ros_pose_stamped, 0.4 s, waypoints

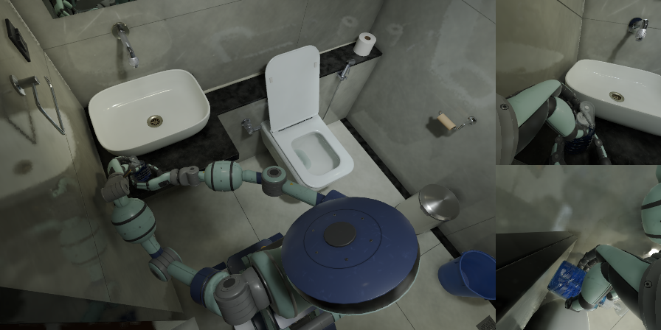R 655 351 49, 89 43 -13, -44 90 -2, 63, tips 15 8 124, 21 86 125, 4 86 126, -13 86 122. L 664 364 123, 35 -56 -76, -86 -51 -1, 22, tips 16 -22 125, 24 -60 125, 7 -58 126, -10 -41 57. Camera 17 265 1094, 40 -27 -87, -46 -88 6
right_pose: {position: {x: 0.6550, y: 0.3512, z: 0.0488}, orientation: {x: -0.175, y: 0.732, z: 0.142, w: 0.643}}
right_gripper: {position: 0.0630}
right_thumb: {thumb_x: 0.0154, thumb_y: 0.0082, thumb_z: 0.1245}
right_index: {index_x: 0.0211, index_y: 0.0862, index_z: 0.1254}
right_middle: {middle_x: 0.0037, middle_y: 0.0862, middle_z: 0.1256}
right_ring: {ring_x: -0.0128, ring_y: 0.0862, ring_z: 0.1217}
left_pose: {position: {x: 0.6639, y: 0.3644, z: 0.1226}, orientation: {x: 0.814, y: -0.464, z: 0.307, w: 0.167}}
left_gripper: {position: 0.0216}
left_thumb: {thumb_x: 0.0159, thumb_y: -0.0224, thumb_z: 0.1246}
left_index: {index_x: 0.0237, index_y: -0.0603, index_z: 0.1251}
left_middle: {middle_x: 0.0066, middle_y: -0.0578, middle_z: 0.1258}
left_ring: {ring_x: -0.0099, ring_y: -0.0411, ring_z: 0.0572}

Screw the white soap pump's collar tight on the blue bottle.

right_pose: {position: {x: 0.6556, y: 0.3518, z: 0.0486}, orientation: {x: -0.175, y: 0.733, z: 0.143, w: 0.642}}
right_gripper: {position: 0.0483}
right_thumb: {thumb_x: 0.0170, thumb_y: 0.0377, thumb_z: 0.1203}
right_index: {index_x: 0.0209, index_y: 0.0709, index_z: 0.1244}
right_middle: {middle_x: 0.0039, middle_y: 0.0770, middle_z: 0.1235}
right_ring: {ring_x: -0.0122, ring_y: 0.0829, ring_z: 0.1216}
left_pose: {position: {x: 0.6641, y: 0.3618, z: 0.1187}, orientation: {x: 0.808, y: -0.473, z: 0.303, w: 0.177}}
left_gripper: {position: 0.0069}
left_thumb: {thumb_x: 0.0152, thumb_y: -0.0336, thumb_z: 0.1225}
left_index: {index_x: 0.0228, index_y: -0.0564, index_z: 0.1241}
left_middle: {middle_x: 0.0057, middle_y: -0.0520, middle_z: 0.1240}
left_ring: {ring_x: -0.0099, ring_y: -0.0413, ring_z: 0.0569}
